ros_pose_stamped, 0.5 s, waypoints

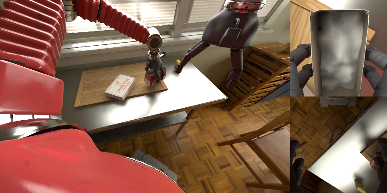R 399 6 1181, 0 0 -100, 0 100 0, 126, tips 18 -74 147, 18 74 147, -18 74 147, -18 -74 147. L 565 235 965, 16 -5 -98, -35 -94 -1, 59, tips 18 39 146, 18 -37 146, -18 -37 146, -18 39 146. Camera 97 39 1366, 55 32 -77, 50 -86 0
right_pose: {position: {x: 0.3993, y: 0.0055, z: 1.1814}, orientation: {x: 0.000, y: -1.000, z: 0.000, w: 0.002}}
right_gripper: {position: 0.1261}
right_thumb: {thumb_x: 0.0184, thumb_y: -0.0738, thumb_z: 0.1467}
right_index: {index_x: 0.0184, index_y: 0.0736, index_z: 0.1467}
right_middle: {middle_x: -0.0184, middle_y: 0.0736, middle_z: 0.1467}
right_ring: {ring_x: -0.0184, ring_y: -0.0736, ring_z: 0.1467}
left_pose: {position: {x: 0.5646, y: 0.2354, z: 0.9646}, orientation: {x: 0.981, y: -0.175, z: 0.086, w: 0.012}}
left_gripper: {position: 0.0594}
left_thumb: {thumb_x: 0.0184, thumb_y: 0.0386, thumb_z: 0.1465}
left_index: {index_x: 0.0184, index_y: -0.0368, index_z: 0.1463}
left_middle: {middle_x: -0.0184, middle_y: -0.0366, middle_z: 0.1464}
left_ring: {ring_x: -0.0184, ring_y: 0.0387, ring_z: 0.1463}

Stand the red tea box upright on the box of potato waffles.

right_pose: {position: {x: 0.3989, y: 0.0057, z: 1.1815}, orientation: {x: 0.000, y: -1.000, z: 0.000, w: 0.001}}
left_pose: {position: {x: 0.5015, y: 0.3092, z: 1.0148}, orientation: {x: 0.995, y: -0.053, z: 0.087, w: 0.004}}
left_gripper: {position: 0.0445}
left_thumb: {thumb_x: 0.0184, thumb_y: 0.0245, thumb_z: 0.1445}
left_index: {index_x: 0.0184, index_y: -0.0171, index_z: 0.1426}
left_middle: {middle_x: -0.0184, middle_y: -0.0162, middle_z: 0.1425}
left_ring: {ring_x: -0.0184, ring_y: 0.0186, ring_z: 0.1427}
